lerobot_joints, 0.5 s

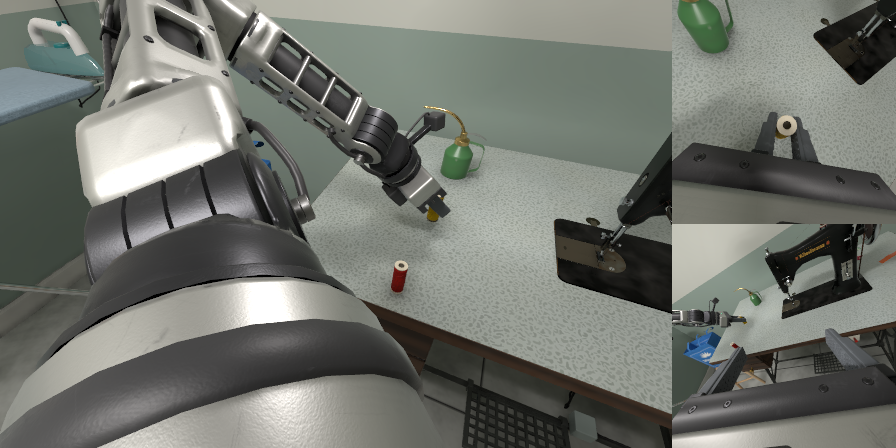R joints 31 37 -10 138 -105 75 15, 391 -82 238, 46 80 -38, 79 -57 -25, 110. L joints 14 113 -48 121 -131 13 55, 401 449 64, 68 -3 -74, -5 -100 0, 20. Torso joints 297. Camera 69 79 420, 26 71 -66, 94 -35 0
{"right_j1.pos": 30.7, "right_j2.pos": 36.7, "right_j3.pos": -10.1, "right_j4.pos": 137.6, "right_j5.pos": -105.2, "right_j6.pos": 74.5, "right_j7.pos": 15.4, "right_grip.pos": 100, "left_j1.pos": 14.1, "left_j2.pos": 113.3, "left_j3.pos": -48.0, "left_j4.pos": 121.2, "left_j5.pos": -130.5, "left_j6.pos": 13.4, "left_j7.pos": 55.1, "left_grip.pos": 18, "t1.pos": 296.6}

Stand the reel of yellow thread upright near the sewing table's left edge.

{"right_j1.pos": 30.8, "right_j2.pos": 36.7, "right_j3.pos": -10.2, "right_j4.pos": 137.7, "right_j5.pos": -105.2, "right_j6.pos": 74.6, "right_j7.pos": 15.6, "right_grip.pos": 100, "left_j1.pos": 39.8, "left_j2.pos": 124.7, "left_j3.pos": -82.3, "left_j4.pos": 127.9, "left_j5.pos": -142.9, "left_j6.pos": 6.4, "left_j7.pos": 59.2, "left_grip.pos": 0, "t1.pos": 296.6}
